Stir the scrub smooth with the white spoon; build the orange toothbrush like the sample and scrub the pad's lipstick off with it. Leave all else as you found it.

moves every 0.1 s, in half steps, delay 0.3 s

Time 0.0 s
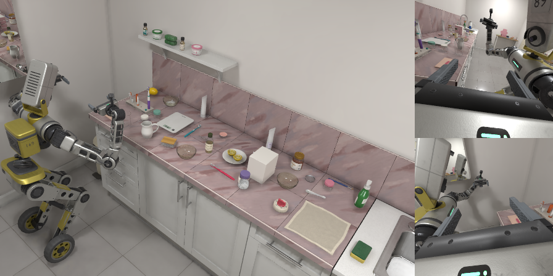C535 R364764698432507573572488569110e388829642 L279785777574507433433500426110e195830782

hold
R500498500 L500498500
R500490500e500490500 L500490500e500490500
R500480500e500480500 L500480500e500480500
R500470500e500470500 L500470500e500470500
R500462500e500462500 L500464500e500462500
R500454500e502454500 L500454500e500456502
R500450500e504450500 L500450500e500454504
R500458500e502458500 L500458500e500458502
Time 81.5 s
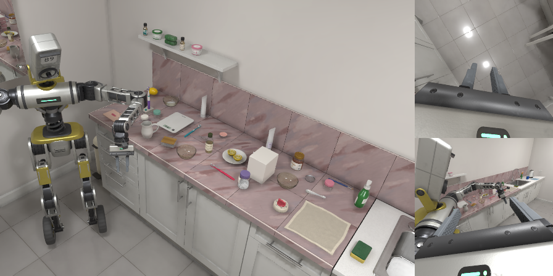C535 R271703593597507524525488404110e210768599 L420786572506591458401500486031e427739667

B498500500
B500500506
B501500512
B500500518
B500500524
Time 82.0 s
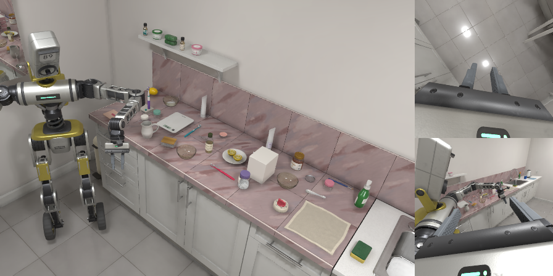C535 R268703598597507522523488403110e208768604 L417786575505591458401500488031e426739670

B499500530
R502500500 L502500502 B499500536
B500500542
B500500548
B500500553
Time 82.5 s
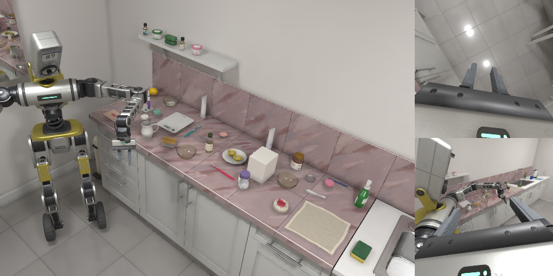C535 R276703596595507531532488406110e216768595 L426786586509591459402500479031e427739682

B500500557
B500500561
B500500566
L500500502 B500500570
R502500500 B500500573
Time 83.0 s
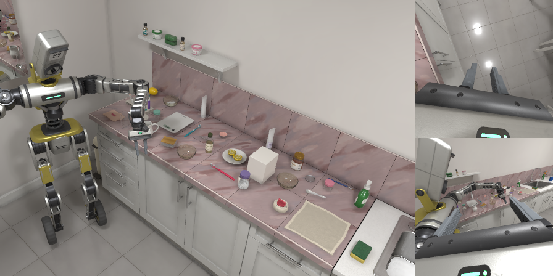C535 R295703593587507549549488414110e237768580 L444786613516591461408500461031e426739709

B500500576
B500500579
B500500581
B500500583
B500500584
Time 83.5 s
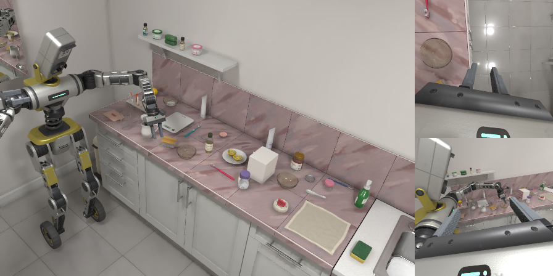C535 R321703595570507571571488430110e270768568 L459786655526591467422500437031e415739743

L500500502500498500500 B500500585
B500500585
L500500500 B500500585
B500500585
B500500584
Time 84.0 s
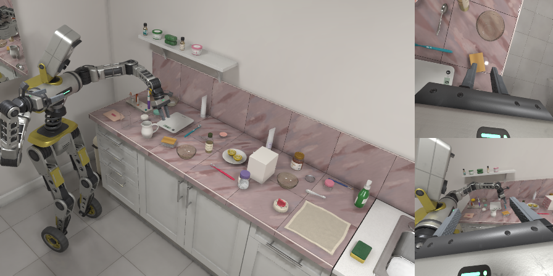C535 R350703607545507589589488456110e310768565 L462786707535591477446500416031e392739777

B500500582
B500500580
B500500578
B500500575
B500500572
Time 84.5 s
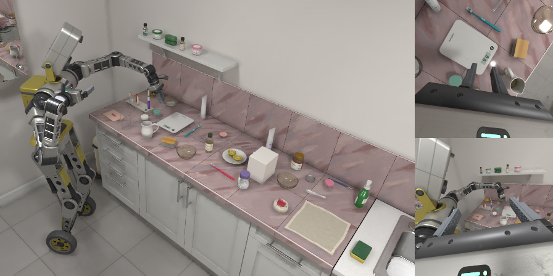C535 R373703627515507599598488486110e348768574 L449786757541591489475500403031e361739802

B500500568
B500500564
B500500560
L502500500 B500500555
B500500550
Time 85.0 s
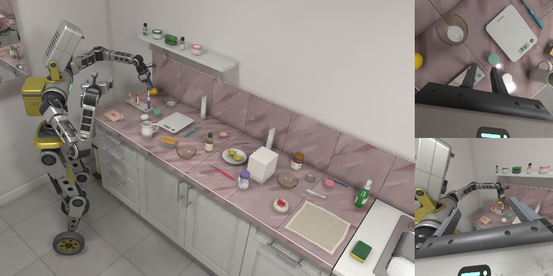C535 R387703649487507599598488513110e377768591 L425786795542591501503500400031e329739814

R500500498 B500500545
L500500498 B500500540
B500500534
L502500498500502500500 B500500528
B500500522
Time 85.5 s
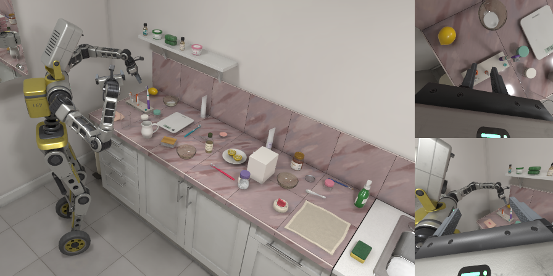C535 R393703667469507595594488532110e394768607 L402786817541591509522500402031e306739817

R500500498 B500500516
B500500509
hold
hold
hold
